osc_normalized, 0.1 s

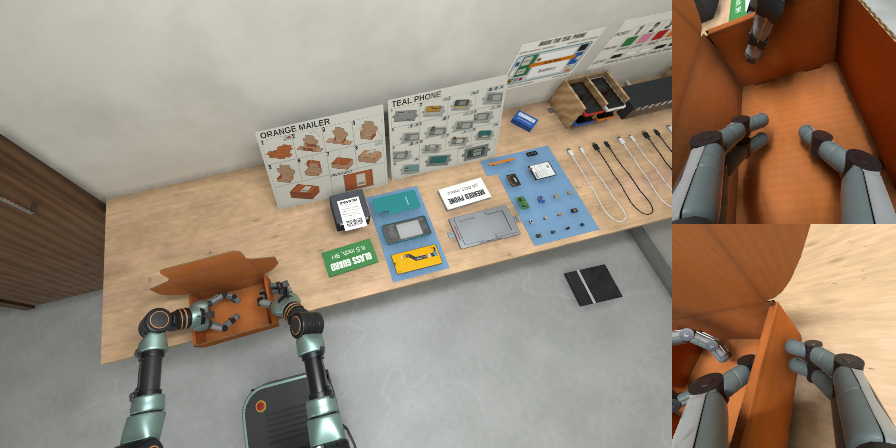R 494 -117 44, 65 45 -61, 25 -89 -39, 17, tips 0 -23 145, 12 9 143, -12 12 145. L 466 7 25, 11 -71 -69, -95 13 -28, 32, tips 0 24 145, 12 -24 147, -12 -25 147. Base. Camera 221 -301 1094, 39 -7 -92, -24 -97 -3

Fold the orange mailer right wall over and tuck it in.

[-0.001, 0.001, 0.005, -0.008, 0.000, 0.001, 0.97, 0.000, 0.000, 0.000, 0.000, 0.000, 0.000, 0.000, -0.006, -0.004, 0.000, 0.000, 0.000, 0.000, 0.000, 0.000, 0.29, 0.000, 0.000, 0.000, 0.000, 0.000, 0.000, 0.000, 0.000, 0.000, 0.000, 0.000, 0.000]
